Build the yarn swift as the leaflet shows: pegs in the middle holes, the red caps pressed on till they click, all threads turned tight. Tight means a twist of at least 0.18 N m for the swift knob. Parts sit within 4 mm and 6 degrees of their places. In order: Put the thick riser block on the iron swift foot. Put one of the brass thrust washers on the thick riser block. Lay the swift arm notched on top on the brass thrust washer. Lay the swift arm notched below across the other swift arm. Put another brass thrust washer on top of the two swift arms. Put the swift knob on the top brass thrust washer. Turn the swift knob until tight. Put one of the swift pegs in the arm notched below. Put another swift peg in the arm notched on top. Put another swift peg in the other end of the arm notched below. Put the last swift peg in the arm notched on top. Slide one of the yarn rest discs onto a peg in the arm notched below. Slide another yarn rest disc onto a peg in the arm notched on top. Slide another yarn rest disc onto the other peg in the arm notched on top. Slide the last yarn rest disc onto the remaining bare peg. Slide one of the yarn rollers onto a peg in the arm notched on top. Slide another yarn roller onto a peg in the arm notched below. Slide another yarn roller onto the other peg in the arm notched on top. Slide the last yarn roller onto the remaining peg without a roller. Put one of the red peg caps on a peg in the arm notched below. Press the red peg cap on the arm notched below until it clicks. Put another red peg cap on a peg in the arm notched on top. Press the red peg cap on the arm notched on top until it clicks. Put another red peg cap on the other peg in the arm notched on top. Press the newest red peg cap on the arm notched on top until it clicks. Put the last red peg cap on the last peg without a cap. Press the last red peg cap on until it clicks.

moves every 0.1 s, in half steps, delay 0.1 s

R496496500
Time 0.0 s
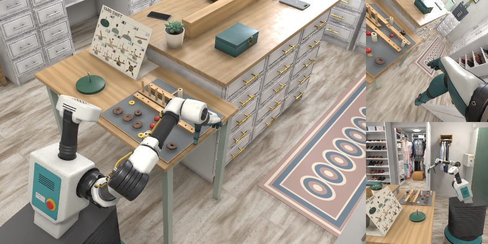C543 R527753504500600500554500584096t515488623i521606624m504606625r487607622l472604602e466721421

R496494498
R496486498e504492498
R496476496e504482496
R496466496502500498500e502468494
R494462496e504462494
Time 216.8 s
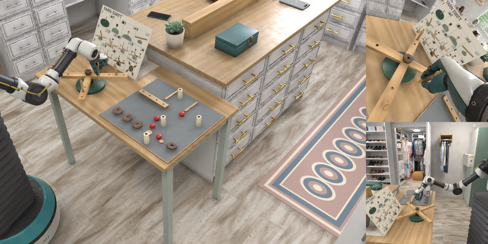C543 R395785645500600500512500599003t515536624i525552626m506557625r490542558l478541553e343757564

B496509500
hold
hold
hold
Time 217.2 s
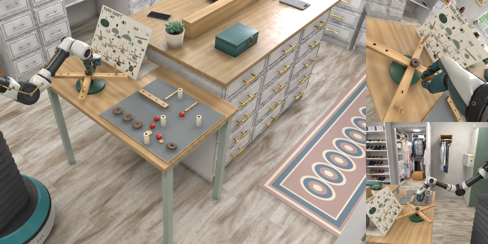C543 R390785645500600500512500599003t515536624i525552626m506557625r490542558l478541553e337757565

hold
hold
hold
hold
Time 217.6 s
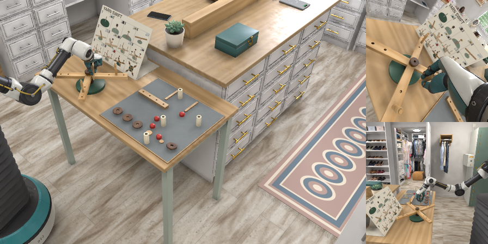C543 R390786645500600500512500599003t515536624i525552626m506557625r490542558l478541553e337757565

hold
hold
hold
R476492506500498500500
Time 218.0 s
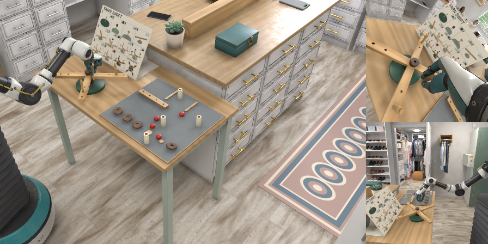C543 R390786645500600500512500599003t515536624i525552626m506557625r490542558l478541553e337757565

R453490514500496500500
R426488526500492500500
R410486531500490500500
R398484536500488500500
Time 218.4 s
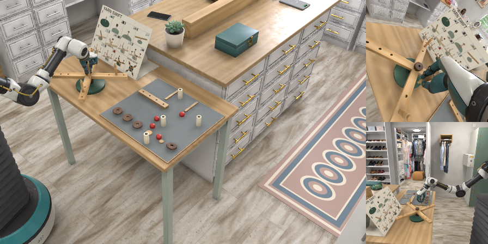C543 R382785648500600500509500600003t515536624i525552626m506557625r490542558l478541553e333760566

R394484536500488500500
R394484536500488500500
R400484534498488500500
R410486531500490500500
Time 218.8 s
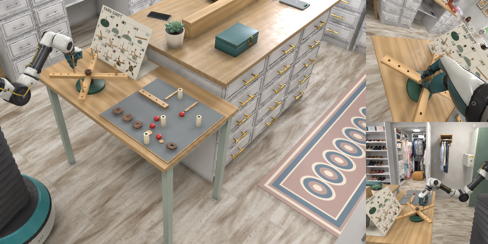C543 R362782655500600500501500600003t515536624i525552626m506557625r490542558l478541553e319765574

R422488526500492500500
R437500519500492500500
R455508515500494500500
R475518508
